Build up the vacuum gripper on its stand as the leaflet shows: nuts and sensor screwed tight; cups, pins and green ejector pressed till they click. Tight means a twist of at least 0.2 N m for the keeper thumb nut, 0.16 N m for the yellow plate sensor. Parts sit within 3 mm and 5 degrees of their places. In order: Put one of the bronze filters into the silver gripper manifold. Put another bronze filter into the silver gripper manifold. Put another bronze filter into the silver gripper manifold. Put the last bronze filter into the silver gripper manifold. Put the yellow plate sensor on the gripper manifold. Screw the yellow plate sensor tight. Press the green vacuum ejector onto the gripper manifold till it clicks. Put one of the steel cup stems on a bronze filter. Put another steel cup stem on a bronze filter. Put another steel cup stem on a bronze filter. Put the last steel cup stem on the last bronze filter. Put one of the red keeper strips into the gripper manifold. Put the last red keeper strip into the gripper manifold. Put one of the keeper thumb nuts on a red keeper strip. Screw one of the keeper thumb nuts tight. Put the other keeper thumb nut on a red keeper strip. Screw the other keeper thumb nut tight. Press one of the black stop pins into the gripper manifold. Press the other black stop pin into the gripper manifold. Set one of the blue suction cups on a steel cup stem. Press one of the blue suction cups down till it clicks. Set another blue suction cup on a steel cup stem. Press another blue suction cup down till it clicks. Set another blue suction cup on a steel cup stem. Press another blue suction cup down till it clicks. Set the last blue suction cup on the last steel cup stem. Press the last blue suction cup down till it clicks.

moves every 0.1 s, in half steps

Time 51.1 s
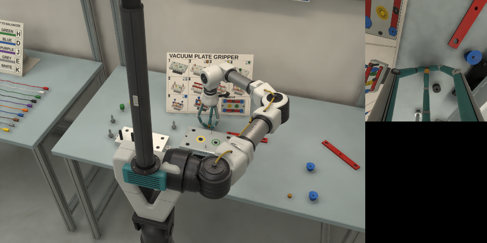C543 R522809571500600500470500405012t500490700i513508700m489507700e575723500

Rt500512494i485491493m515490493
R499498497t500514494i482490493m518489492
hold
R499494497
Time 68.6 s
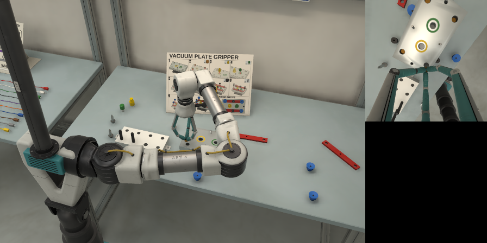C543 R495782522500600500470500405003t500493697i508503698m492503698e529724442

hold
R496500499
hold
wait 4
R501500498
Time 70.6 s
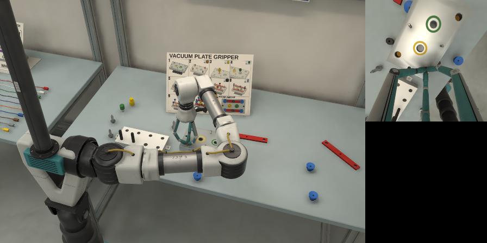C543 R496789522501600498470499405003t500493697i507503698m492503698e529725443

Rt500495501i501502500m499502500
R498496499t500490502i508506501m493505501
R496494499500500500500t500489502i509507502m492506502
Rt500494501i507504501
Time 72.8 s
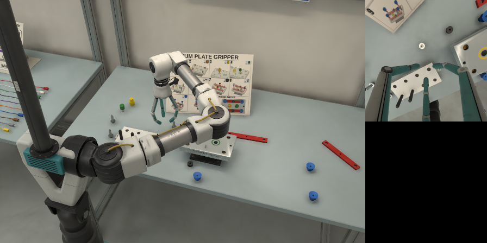C543 R469784557501600498527498404042t500473699i524513699m476513700e519722484

R407500609502448501500
R407502609502448501500
R409504610504448501500
R409506610504448501500
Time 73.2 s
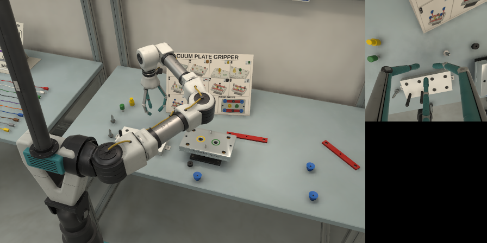C543 R455785574501600498553498415042t500473699i524513699m476513700e508722502

R409506610504448501500
R407508609502448501500
R407508609502446501500
R409510610502446501500
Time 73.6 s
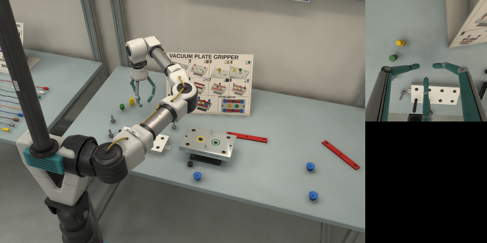C543 R441786591500600498575499433042t500473699i524513699m476513700e492722517

R409512610502446501500
R410514608504448501500
R411520604504450501500
R427528584504458501500
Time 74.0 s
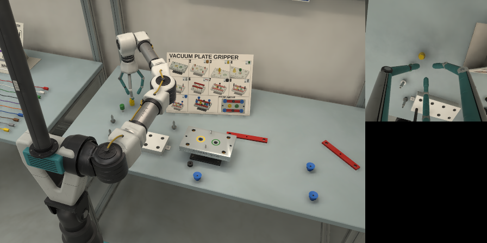C543 R427789608500600499590500456042t500473699i524513699m476513700e472723530

R447534561503470499500
R470528537503482499500
R484516518
hold
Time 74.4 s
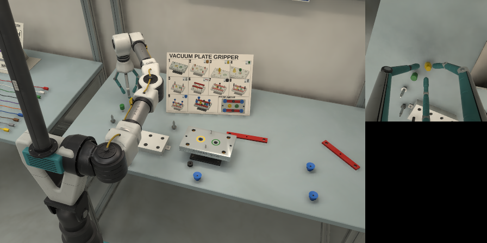C543 R423793615500600499594500466042t500473699i524513699m476513700e460724534

hold
hold
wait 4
R499500497
hold
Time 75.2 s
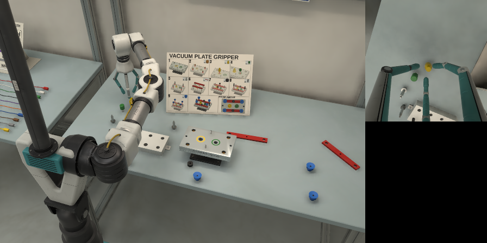C543 R422794615500600500594500466042t500473699i524513699m476513700e460725534

hold
R507502492
R514508488502500501500
R516522488
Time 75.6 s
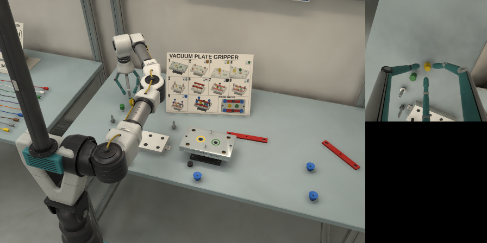C543 R424794614500600500594500466042t500473699i524513699m476513700e462725534

R511536493
R503546497
R497552497
R497552497
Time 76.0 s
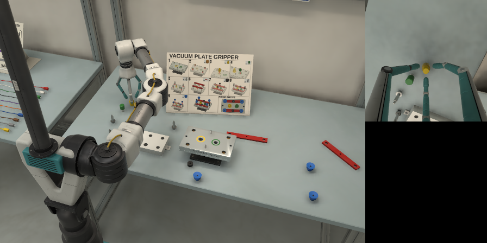C543 R425802614500600500594500466042t500473699i524513699m476513700e464728533

R499550497t500502500i498499500m503499500
R498534499500498500500t500508500i493497500m507496500
R498520499t500512500i490495500m510494500
Rt500502500i498499500m503498500
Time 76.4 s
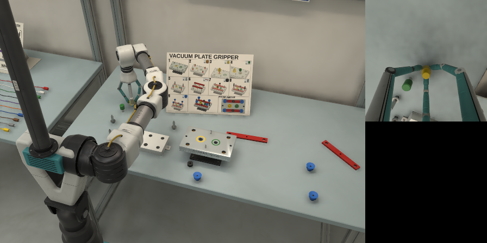C543 R425807614500600500594500467025t500482700i516510699m484510700e464732533

Rt500508497i490494496m511494496
Rt500514495i482489493m519489492
Ri482490493m519489492
Rm517489493
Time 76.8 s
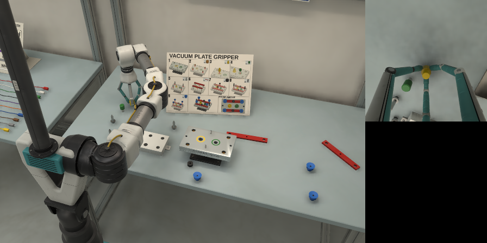C543 R425808614500600500594500467021t500483698i515509698m486509699e464732533

Ri484491494
hold
hold
R506478489501496498500
R518458476501490498500
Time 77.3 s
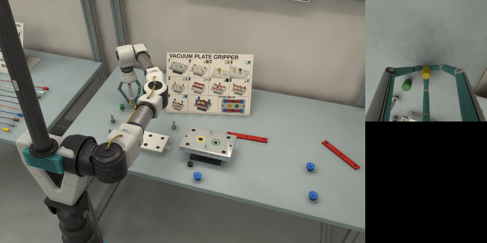C543 R425807613500600500595500468021t500483698i515509698m485509699e464732533

R542442454500476500500
R565440432500464500500
R583446417500454500500
R589450409500450500500
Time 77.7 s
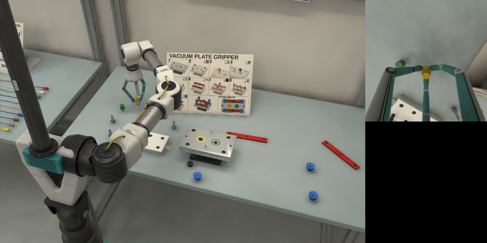C543 R435798604500600501599500486021t500483698i515509698m485509699e478728527

R591456405498448499500t500515495i481489493m520488492
R591460403497446501500t500517494i478488491m523486490
R591462405497446501500t500519493i476486490m525485489
R591464405498446499500
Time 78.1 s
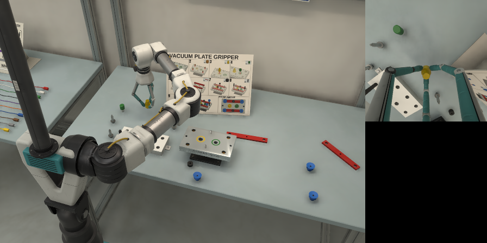C543 R450792589499600501599500514021t500483698i515509698m486509699e496725515

R591464405498448499500m525484489
R591466405498448499500t500515495i480488492m521486491e582486406
R593468405498448499500t500512496i484491494m517489493e577486403
R593470405498446499500
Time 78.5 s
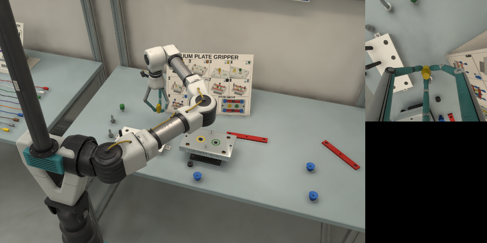C543 R465787575500600501591500541021t500483698i515509698m485509699e509723500

R593470405498446499500
R591472405498446499500
R591472405498446499500
R591474405498446499500t500513496i482490493m519488492
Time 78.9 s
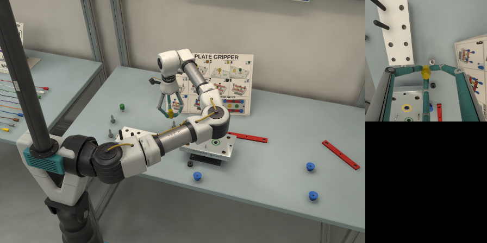C543 R477784562499600501578500563021t500483698i515509698m485509699e519722484

R591474405498448499500
R593476405498448499500
R593478405498448499500
R593478405498446499500t500512496i484491494m517489493
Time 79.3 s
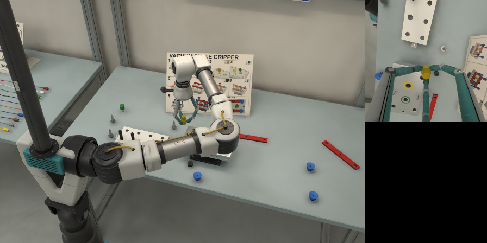C543 R494780546499600501554500584021t500483698i515509698m485509699e526723466

R591482405498446499500t500513496i483490493m519488492
R588488408498448499500
R573502422498456499500t500516495i480488492m521486491
R554514441500468500500t500518494i477487490m524485489
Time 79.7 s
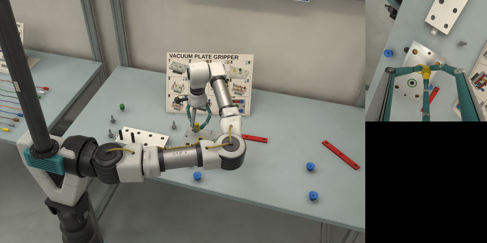C543 R508779533499600500530500595021t500483698i514509698m485509699e529724450

R532516464500480500500t500512496i484491494m517489493
hold
R505504491
R499500496499498497500
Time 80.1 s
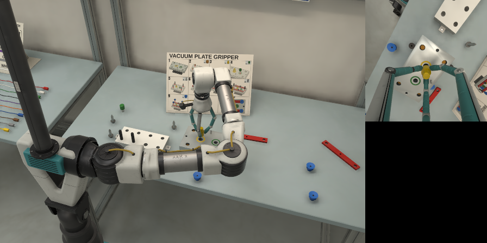C543 R511781530499600500524500597021t500483698i515509698m485509699e529725444

hold
hold
hold
R496504499
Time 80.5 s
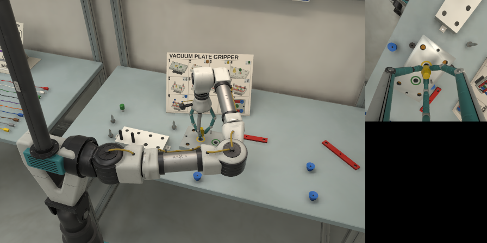C543 R511781529500600500523500597021t500483698i515509698m485509699e529725444

R498510499
R499516497
R499518497
R497518497
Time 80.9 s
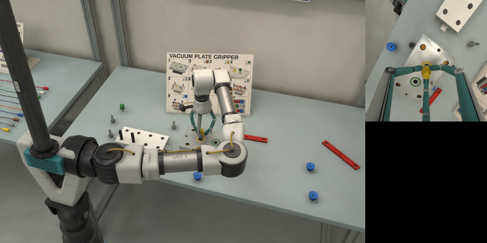C543 R511784529500600500523500597021t500483698i515509698m485509699e529725444

R496516499
R496514499
R496512499
R496508499
